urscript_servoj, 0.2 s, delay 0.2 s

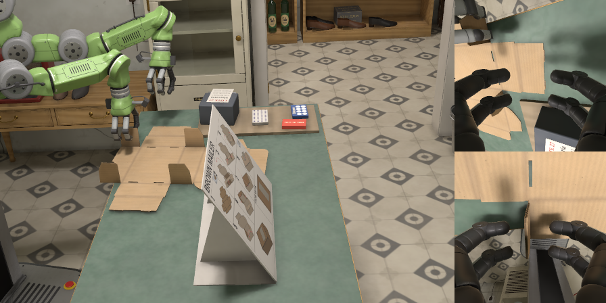R joints -44 19 58 14 36 -110 163, 468 175 42, 1 1 -100, 12 -99 -1, 46, tips 19 -31 130, 18 30 130, -18 31 131, -18 -31 130. L joints 27 11 62 33 83 -152 -46, 535 340 119, -1 -34 -94, 1 94 -34, 46, tips 18 31 131, 18 -31 131, -18 -31 131, -18 32 131. Torso joints 760. Base. Camera 1275 -1447 949, -24 84 -49, 97 24 -6
servoj([-0.7662, 0.3324, 1.0168, 0.2404, 0.6216, -1.9220, 2.8401]) # right
rq_move(163) # right
set_thumb([0.019, -0.031, 0.130]) # right
set_index([0.018, 0.030, 0.130]) # right
set_middle([-0.018, 0.031, 0.131]) # right
set_ring([-0.018, -0.031, 0.130]) # right
servoj([0.4633, 0.1967, 1.0795, 0.5790, 1.4561, -2.6614, -0.8079]) # left
rq_move(162) # left
set_thumb([0.018, 0.031, 0.131]) # left
set_index([0.018, -0.031, 0.131]) # left
set_middle([-0.018, -0.031, 0.131]) # left
set_ring([-0.018, 0.032, 0.131]) # left
set_torso([0.760])
set_base([0.000, 0.000, 0.0000])

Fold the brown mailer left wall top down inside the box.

servoj([-0.7272, 0.3502, 1.0609, 0.3110, 0.7362, -2.1325, 2.4834]) # right
set_thumb([0.019, -0.031, 0.131]) # right
set_middle([-0.018, 0.030, 0.131]) # right
servoj([0.4478, 0.1959, 1.0367, 0.6262, 1.4074, -2.6194, -0.8181]) # left
set_index([0.018, -0.032, 0.131]) # left
set_middle([-0.018, -0.031, 0.130]) # left
set_torso([0.761])
set_base([0.000, 0.000, -0.0001])
